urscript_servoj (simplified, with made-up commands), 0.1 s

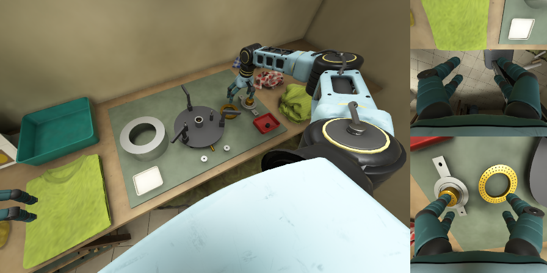R joints 71 67 -89 66 90 -72 -72, 487 -509 107, 0 1 -100, 33 94 1, 93, tips 18 -55 131, 19 55 131, -19 55 131, -19 -55 131. L joints 98 84 -84 132 -79 99 -48, 346 293 313, 0 -3 -100, -11 -99 3, 62, tips 19 39 131, 19 -39 131, -19 -39 131, -19 39 131. Torso joints 779. Base. Head -34 59. Camera 110 -38 663, 43 -29 -86, -56 -83 0
right: servoj([1.2343, 1.1648, -1.5501, 1.1479, 1.5756, -1.2518, -1.2513])
right: rq_move(43)
right: set_thumb([0.018, -0.055, 0.131])
right: set_index([0.019, 0.055, 0.131])
right: set_middle([-0.019, 0.055, 0.131])
right: set_ring([-0.019, -0.055, 0.131])
left: servoj([1.7095, 1.4677, -1.4649, 2.3033, -1.3803, 1.7204, -0.8291])
left: rq_move(114)
left: set_thumb([0.019, 0.039, 0.131])
left: set_index([0.019, -0.039, 0.131])
left: set_middle([-0.019, -0.039, 0.131])
left: set_ring([-0.019, 0.039, 0.131])
set_torso([0.779])
set_base([0.000, 0.000, 0.0000])
set_head([-0.5912, 1.0297])

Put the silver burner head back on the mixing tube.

right: servoj([1.1676, 1.1760, -1.5338, 0.9932, 1.6226, -1.2023, -1.6088])
right: rq_move(42)
left: servoj([1.7091, 1.4669, -1.4652, 2.3024, -1.3807, 1.7208, -0.8293])
left: rq_move(113)
left: set_index([0.019, -0.038, 0.131])
left: set_middle([-0.019, -0.038, 0.131])
set_base([0.000, 0.000, 0.0003])
